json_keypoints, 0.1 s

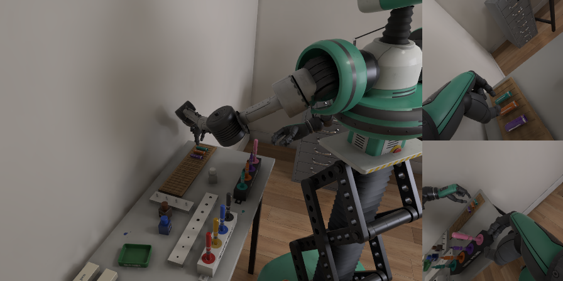R 333 93 104, -29 91 -29, 90 16 -40, 27, tips 15 26 124, 24 68 125, 6 67 125, -10 40 66, -22 39 60. L 526 365 68, 3 2 -100, -67 74 0, 11, tips 14 -29 124, 15 -65 125, 6 -44 74, -9 -40 66, -21 -39 59. Base. Camera -600 816 840, 77 -35 -54, -41 -91 0
{"right": {"points": [368.0, -16.4, 139.5, 311.7, 89.0, 113.5, 353.9, 96.6, 95.0], "thumb": [14.7, 25.8, 124.0], "index": [23.8, 67.8, 125.1], "middle": [6.0, 67.2, 125.3], "ring": [-9.6, 40.0, 66.3], "little": [-21.6, 39.3, 59.5]}, "left": {"points": [522.6, 362.8, 187.6, 515.9, 376.9, 67.6, 536.7, 353.9, 67.7], "thumb": [14.5, -28.6, 123.9], "index": [15.2, -65.2, 125.3], "middle": [6.4, -43.9, 74.2], "ring": [-9.5, -40.4, 65.8], "little": [-21.0, -38.9, 59.4]}, "base": [0.0, 0.0, 0.000]}

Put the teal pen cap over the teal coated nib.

{"right": {"points": [367.6, -16.6, 139.5, 311.2, 88.8, 113.6, 353.6, 96.5, 95.1], "thumb": [14.7, 25.0, 123.8], "index": [23.8, 68.2, 125.0], "ring": [-9.6, 40.0, 66.0], "little": [-21.5, 39.5, 59.3]}, "left": {"points": [527.7, 368.9, 180.3, 517.1, 380.2, 60.2, 538.3, 357.2, 60.3], "index": [14.8, -65.2, 125.1], "middle": [6.1, -44.0, 73.8], "little": [-20.8, -38.9, 59.5]}, "base": [0.1, -0.1, 0.000]}
